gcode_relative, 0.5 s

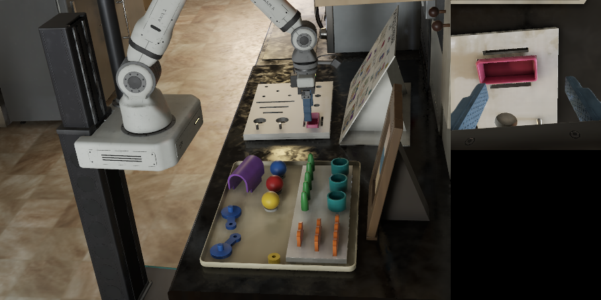R 531 83 75, 0 0 -100, 12 -99 0, 89. Base. Camera 871 -1665 939, -29 83 -48, 96 27 -11

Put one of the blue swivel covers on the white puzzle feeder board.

G91 G1 X-32.3 Y-115.4 Z11.3 A-0.3 B0.0 C5.9 S88.9
